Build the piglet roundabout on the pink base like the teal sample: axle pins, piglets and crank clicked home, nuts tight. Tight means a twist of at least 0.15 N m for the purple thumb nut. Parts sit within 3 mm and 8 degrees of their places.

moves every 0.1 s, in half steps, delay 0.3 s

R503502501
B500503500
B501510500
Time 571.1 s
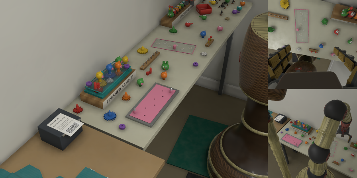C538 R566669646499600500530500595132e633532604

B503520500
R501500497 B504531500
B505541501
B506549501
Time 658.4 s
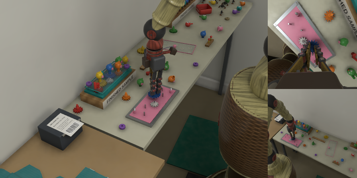C538 R513714523500600500461500592012e575558510

R504506502
hold
hold
hold
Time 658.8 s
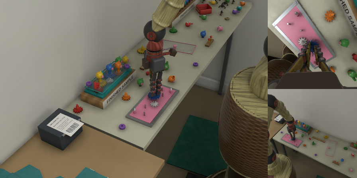C538 R513716523500600500460500592012e574559510

R502508503
R502516503
R502520503
R502518503
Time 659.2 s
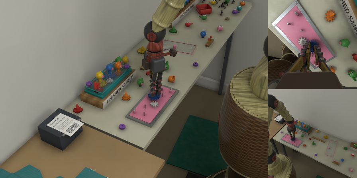C538 R513716523500600500460500592012e574559511

hold
R504506502
hold
hold
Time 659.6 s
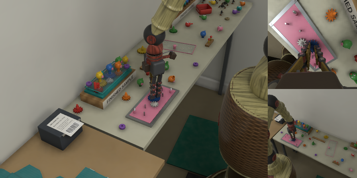C538 R513719523500600500460500592012e571561511

R502502503500500500510
R502502503500500500509
hold
hold
R504500502
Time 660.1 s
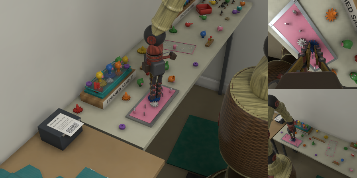C538 R513719523500600501460499592012e571561511

hold
hold
hold
hold
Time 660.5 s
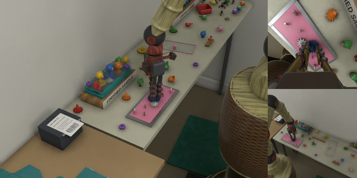C538 R513719523500600501460499592021e572561511

hold
R502486503498500501505
R501470504
R487456506
R471452507
R440464514499500498500
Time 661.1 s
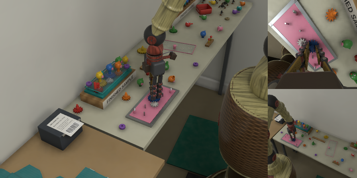C538 R513717523500600501460499592021e574559511

R412486520
R396508521
R398520520500502500500
R421526514
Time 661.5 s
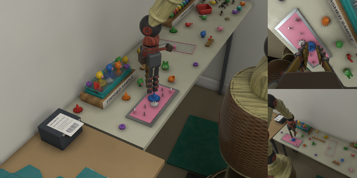C538 R505709524500600500460500592026e571559511

R447524511
R477514505
hold
hold
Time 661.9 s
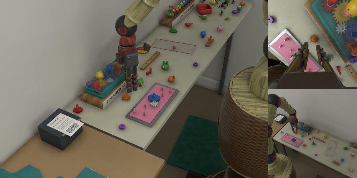C538 R485713528501600500461500592026e559567513

hold
R501518502498500501500
R503534501
R504542499
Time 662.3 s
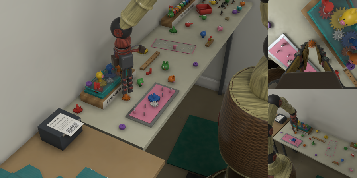C538 R483714528500600500461500592026e558568513

R503534501
R503520501
R504508502
hold
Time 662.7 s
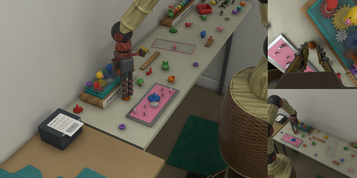C538 R483720527500600500461500592026e555571514

R504500502498500501481
R502502503
R502502503
hold
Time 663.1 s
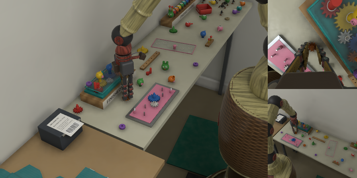C538 R483721527500600500461500592026e555572514

hold
hold
hold
hold
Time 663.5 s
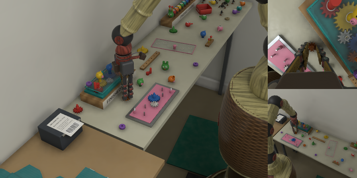C538 R483722528500600500461500592021e555572514

hold
hold
hold
hold
